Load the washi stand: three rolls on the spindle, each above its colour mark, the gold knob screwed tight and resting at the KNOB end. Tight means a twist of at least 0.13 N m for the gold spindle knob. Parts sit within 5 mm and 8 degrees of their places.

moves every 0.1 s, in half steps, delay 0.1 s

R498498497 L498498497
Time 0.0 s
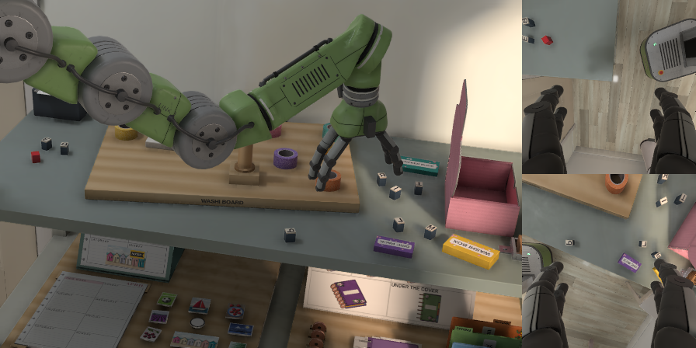C529 R550681590507599513595490530126t518426647i518574647m482574647r482426647e481643547 L353680614511599508486509401126t518574647i518426647m482426647r482574647e331641537

B501497503
B503490511
B507480523
B510470534
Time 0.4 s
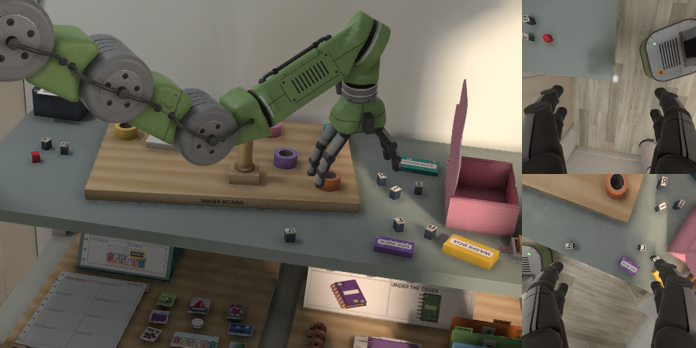C529 R549680597507599514594489533126t518426647i518574647m482574647r482426647e483643553 L351680615511599508489510401126t518574647i518426647m482426647r482574647e333641538

B513461542
L505502504 B516455549
R503502501 B518452554
B519451556
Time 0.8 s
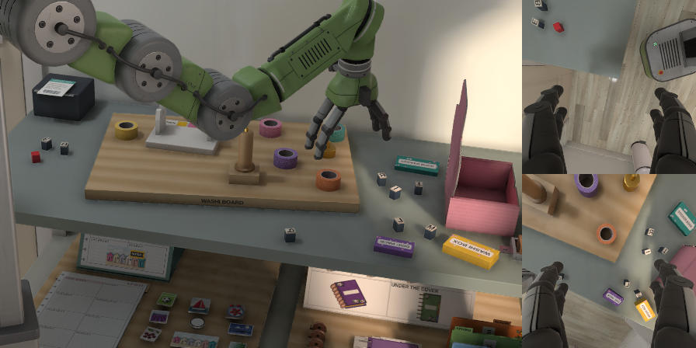C529 R549681632504599514588490546126t518426647i518574647m482574647r482426647e488643578 L350680622509599510503509400126t518574647i518426647m482426647r482574647e342641542

B518451556
B517454552
B515459547
B512466539
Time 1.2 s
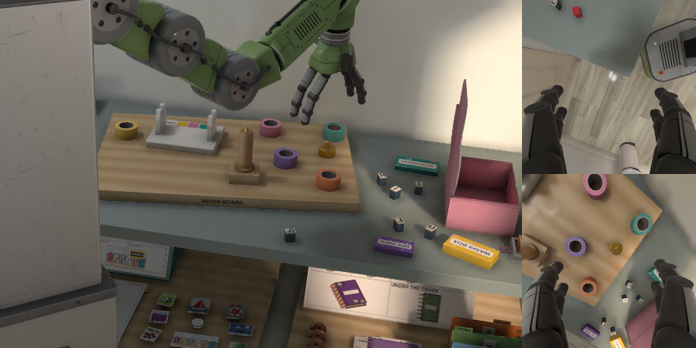C529 R540681670502599514580490559126t518426647i518574647m482574647r482426647e489643607 L346680629508599511519509402126t518574647i518426647m482426647r482574647e351641548

B509474529
B506483519
hold
hold
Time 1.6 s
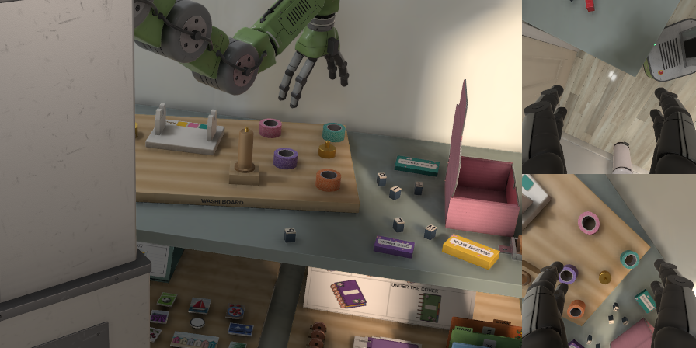C529 R536681685501599514576490564126t518426647i518574647m482574647r482426647e488644618 L344680631507599511525509404126t518574647i518426647m482426647r482574647e354641551

hold
hold
hold
hold
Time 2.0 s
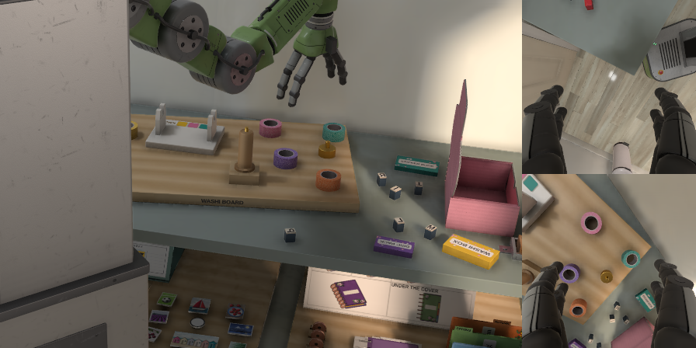C529 R535680683501599515576490564126t518426647i518574647m482574647r482426647e488643618 L344680630507599511525509404126t518574647i518426647m482426647r482574647e354641551

hold
hold
hold
hold
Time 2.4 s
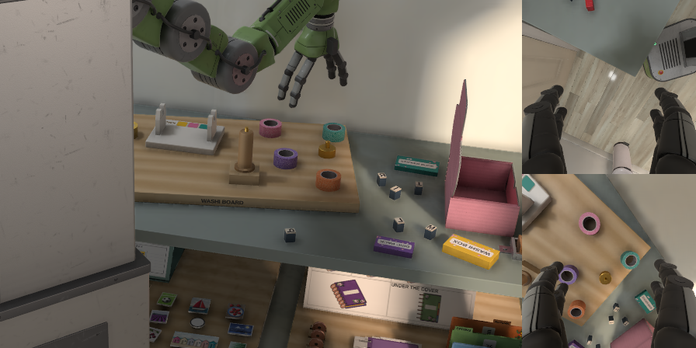C529 R536681684501599514576490564126t518426647i518574647m482574647r482426647e488643618 L344680631507599511525509404126t518574647i518426647m482426647r482574647e354641551

R501500497502508499500t500503500i500498500m500498500r500502500
R507508503503520501500t500508500i500492500m500492500r500508500
R512516509504536502500t500512500i500488500m500488500r500512500
R519522512507554500500t500511500i500489500m500489500r500511500
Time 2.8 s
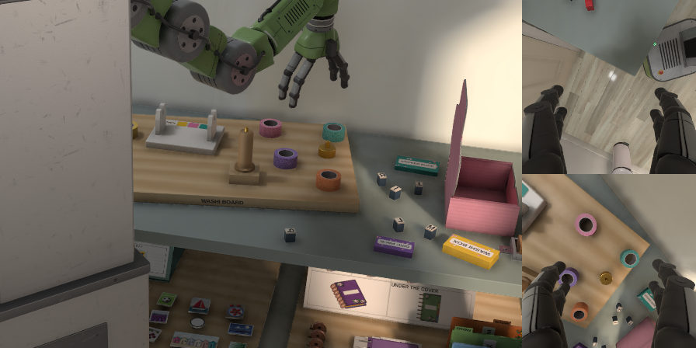C529 R538683685503599516587489547112t518436647i518564647m482564647r482436647e489643618 L344680631507599511525509404126t518574647i518426647m482426647r482574647e354641551

R525530515512572500500t500508500i500489500m500489500r500511500
R530536519515584502500t500506500i500489500m500489500r500511500
R533538520519590505500t500504500i500489500m500489500r500511500
R532538523522592506500t500505500i500489500m500489500r500511500
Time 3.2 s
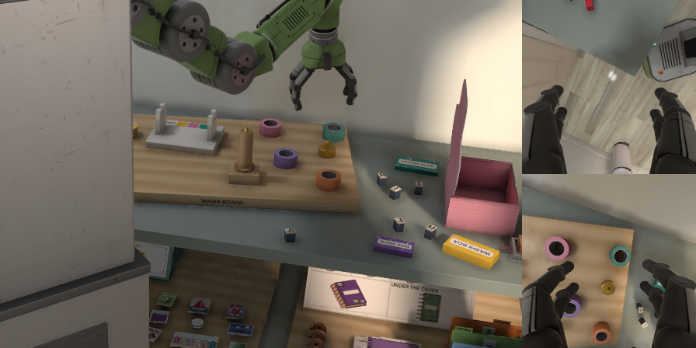C529 R544690690511597521599490495094t518443647i518553647m482553647r482447647e488643618 L344680631507599511525509404126t518574647i518426647m482426647r482574647e354641551

R531536521522586506500t500507500i500489500m500489500r500511500
R527534519519576505500t500508500i500489500m500489500r500511500
R519532512516556504500t500509500i500496500m500496500r500504500
R511526507513534502500t500509500i500496500m500496500r500504500
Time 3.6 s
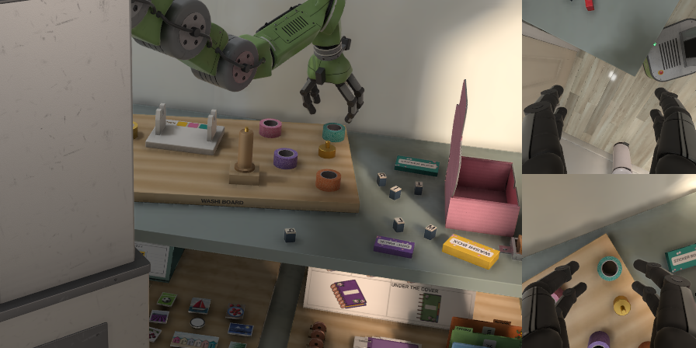C529 R550698694520595525582498443073t518452647i518541647m482541647r482459647e489642618 L344680631507599511525509404126t518574647i518426647m482426647r482574647e354641551

R504518500507516500500t500509500i500497500m500497500r500503500
R501506497t500500499i500494499m500494499r500506499
Rt500512498i500476495m500476495r500524495
R499496498500500500500t500503500i500499500m500499500r500501500
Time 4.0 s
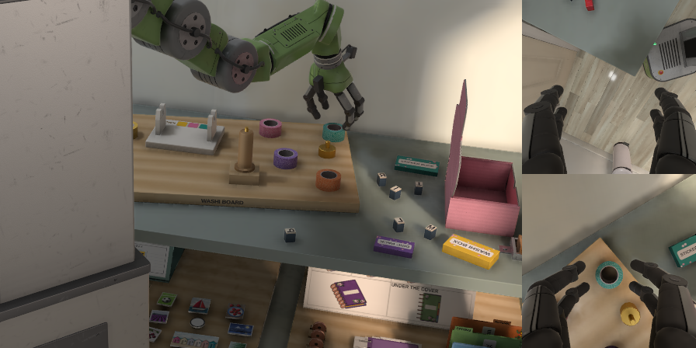C529 R551701695521594526578500437059t518459646i518534646m482534646r482466646e488643618 L344680631507599511525509404126t518574647i518426647m482426647r482574647e354641551

hold
Ri500512502m500512502r500488502
hold
hold
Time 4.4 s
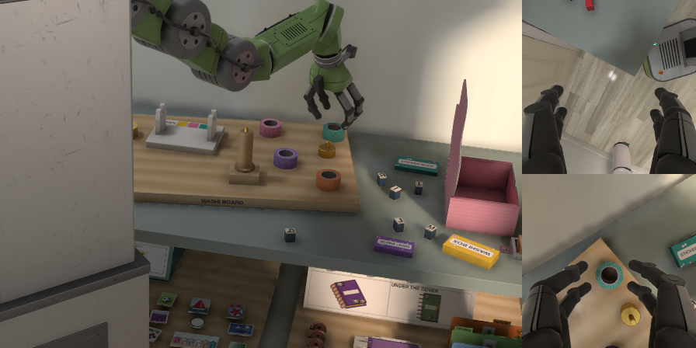C529 R551701695521594526578500437060t518462647i518538647m482538647r482462647e489642618 L344680631507599511525509404126t518574647i518426647m482426647r482574647e354641551

R499496494
R498494492
hold
hold
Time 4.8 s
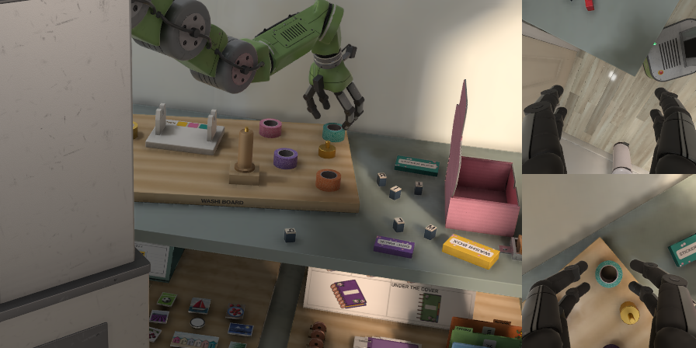C529 R550701694521594526578500437060t518462647i518538647m482538647r482462647e488643618 L344680631507599511525509404126t518574647i518426647m482426647r482574647e354641551

hold
R498508497t500505500i500495500m500495500r500505500
R498518497
R497528495t500505500i500495500m500495500r500505500
R498532497t500505500i500495500m500495500r500505500
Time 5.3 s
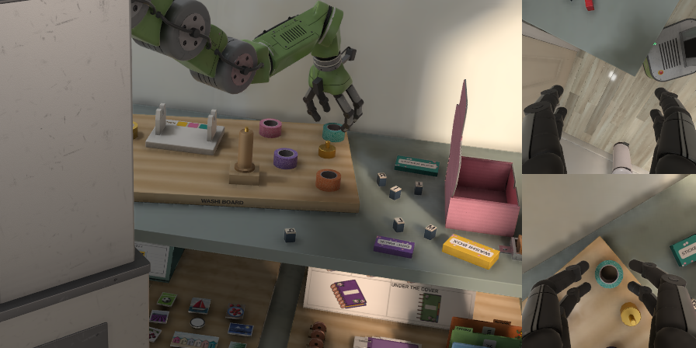C529 R550704694521594526578500437053t518466647i518535647m482535647r482465647e488643618 L344680631507599511525509404126t518574647i518426647m482426647r482574647e354641551

R497530495t500506500i500495500m500495500r500505500
R500520496t500506500i500495500m500495500r500505500
R500510496t500506500i500495500m500495500r500505500
Rt500506500i500495500m500495500r500505500
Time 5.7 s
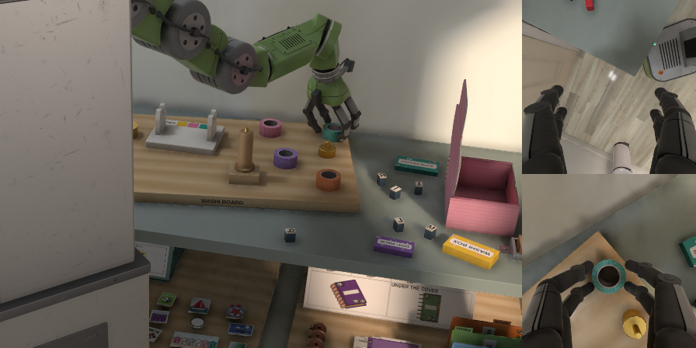C529 R550710694521594526578500437041t518472647i518530647m482530647r482470647e488643618 L344680631507599511525509404126t518574647i518426647m482426647r482574647e354641551

Rt500506500i500495500m500495500r500505500
Rt500501500i500499500m500499500r500505500
Rt500500499r500506499
Rt500508497i500490497m500490497r500508497
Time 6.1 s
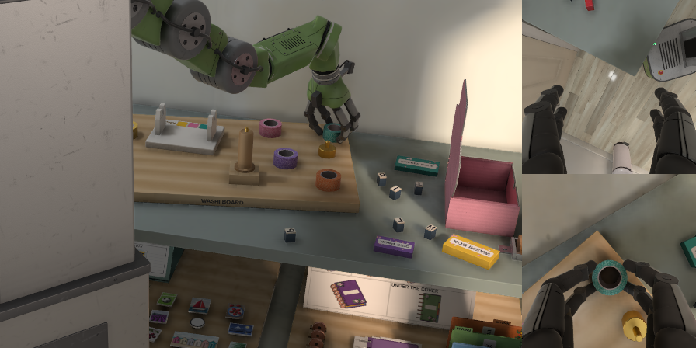C529 R550710694521594526578500437038t518474647i518528647m482528647r482475647e488643618 L344680631507599511525509404126t518574647i518426647m482426647r482574647e354641551

Rt500515495i500481494m500481494r500515495
Ri500480494m500480494r500515495
hold
Ri500483495m500483495r500515495
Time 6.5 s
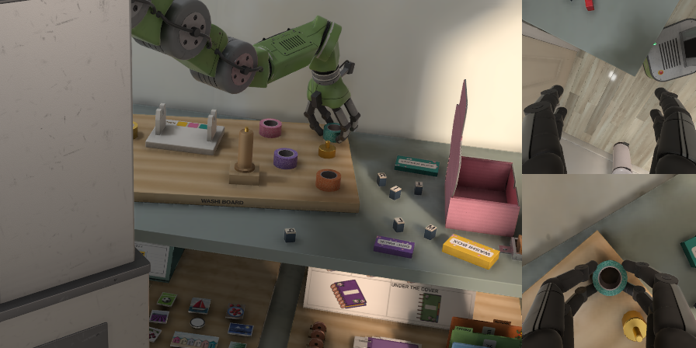C529 R550710694521594526578500437032t519477646i518525646m482525646r482476646e488643618 L344680631507599511525509404126t518574647i518426647m482426647r482574647e354641551

R498494497m500484495
R497486495
R493474492
R479462477
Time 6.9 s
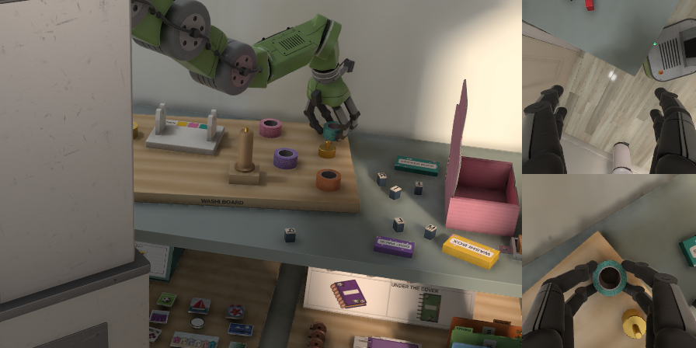C529 R549706693521594526578500437032t519477646i518525646m482525646r482476646e488645617 L344680631507599511525509404126t518574647i518426647m482426647r482574647e354641551

R461454458
R445454440500498500500t500514496i500481494m500482494r500518494
R436456431t500515495i500479493m500479493r500520493
R432458426498498501500t500517494i500476492m500477492r500522492
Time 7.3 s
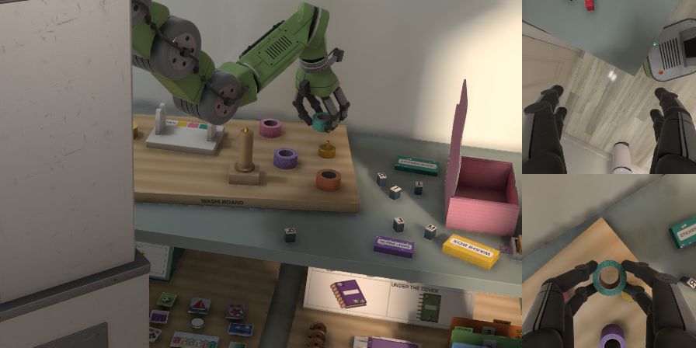C529 R539698683522594527578500438032t519478646i518525646m482525646r482477646e479659608 L344680631507599511525509404126t518574647i518426647m482426647r482574647e354641551

R432458426498498501500
R434458428498498501500t499516494
R432458429i500477492
R434460428499498503500
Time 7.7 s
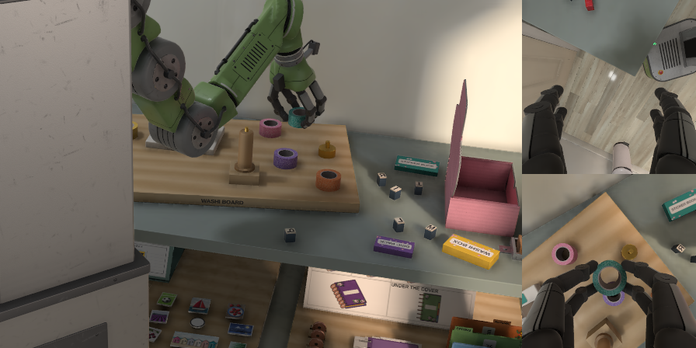C529 R525689668522594527579500439031t519478646i518525646m482525646r482477646e470669598 L344680631507599511525509404126t518574647i518426647m482426647r482574647e354641551

R432460426499496503500
R434458428
R434458428497498502500
R435462430
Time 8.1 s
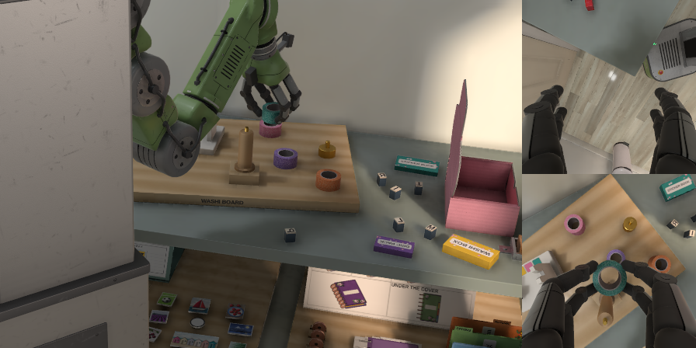C529 R511681653521594528580500440031t519478646i518525646m482525646r482477646e463672589 L344680631507599511525509404126t518574647i518426647m482426647r482574647e354641551

R434466428498498501500
R447486443e452480440
R471514466e470500462
R490524487t500514496i500480494m500481494r500518494e487506482
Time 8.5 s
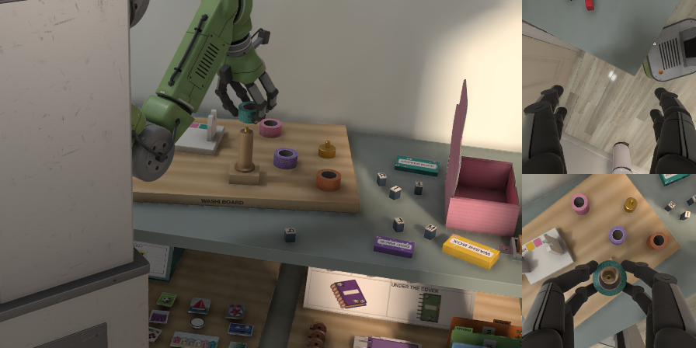C529 R501678642521594528581500441031t519478646i518525646m482525646r482477646e454669577 L344680630507599511525509404126t518574647i518426647m482426647r482574647e354641551

R498514497t500511496i500484495m500484495r500515495e494502494
R500504500e499498498
Re500498500
R500498496
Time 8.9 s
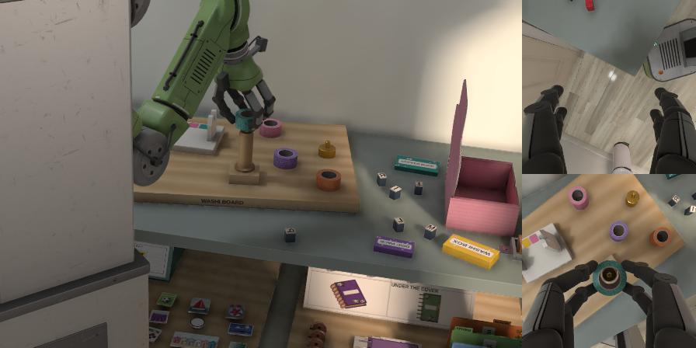C529 R501680642520594527581500441032t519477646i518525646m482525646r482477646e453669576 L344680631507599511525509404126t518574647i518426647m482426647r482574647e354641551

hold
R500500496
R498506497
R498512497
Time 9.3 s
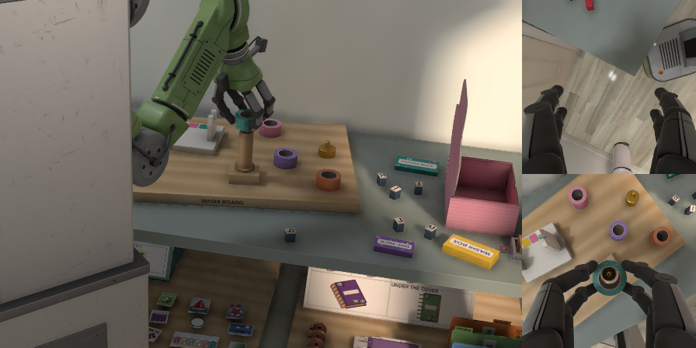C529 R500681642520594527581500441032t519477646i518525646m482525646r482477646e452670576 L344680631507599511525509404126t518574647i518426647m482426647r482574647e354641551

R499516498
R501520497
R500526496
R500534496
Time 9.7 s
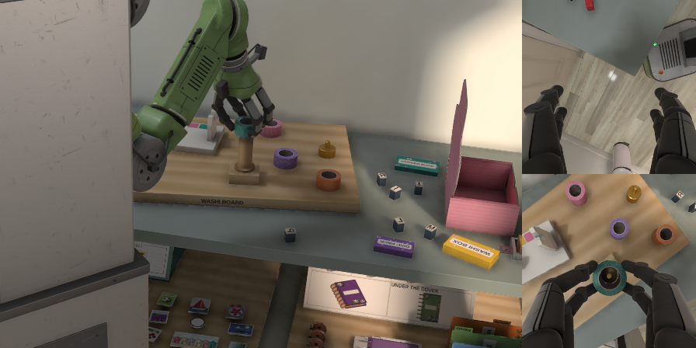C529 R500686642520594527581500441032t519477646i518525646m482525646r482477646e451672574 L344680631507599511525509404126t518574647i518426647m482426647r482574647e354641551

R499548498
R499558498
R501560497t499512497i501483495m501483495r501516495
R501552497t499514496i501480494m501481494r501519494
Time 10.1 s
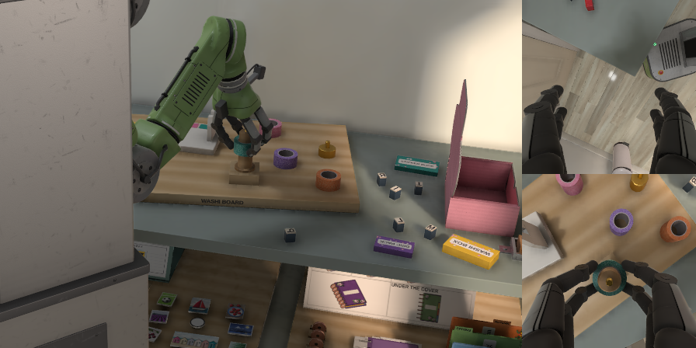C529 R500698642520594527581500441032t519477646i518525646m482525646r482477646e448676570 L344680631507599511525509404126t518574647i518426647m482426647r482574647e354641551

R498534497t499516495i501478493m501478493r501521493
R498516497t499512496i501484495m501484495r501515495
Ri501484495m501484495r501515495
R501500497i501484495m501484495r501515495
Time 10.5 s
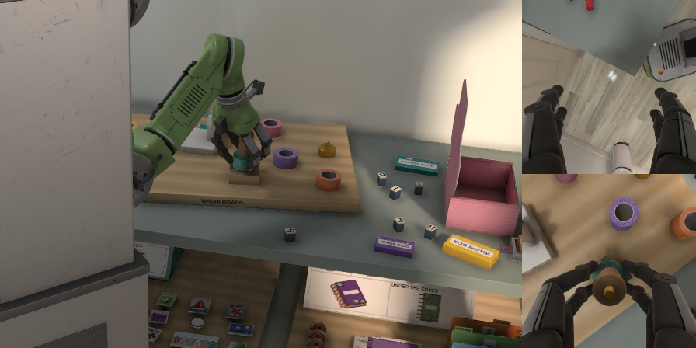C529 R500703642520594527581500441032t518477647i518525646m482525646r482477646e447677568 L344680631507599511525509404126t518574647i518426647m482426647r482574647e354641551

Ri501484495m501484495r501515495
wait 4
R501500497
hold
hold
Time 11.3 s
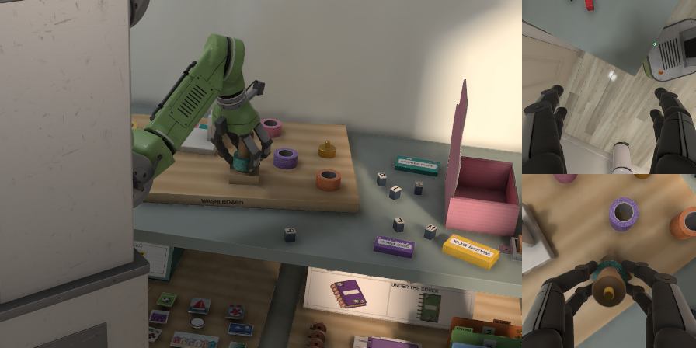C529 R500703642520594527581500441032t518477647i518525646m482525646r482477646e447677568 L344680631507599511525509404126t518574647i518426647m482426647r482574647e354641551

Rt500510497i501487496m501487496r501513496
Rt500503499i500495499m500495499r500504499
Rt500499500i500501500m500501500r500499500
Rt500499500i500501500m500501500r500499500
Rt500499500i500502500m500502500r500499500
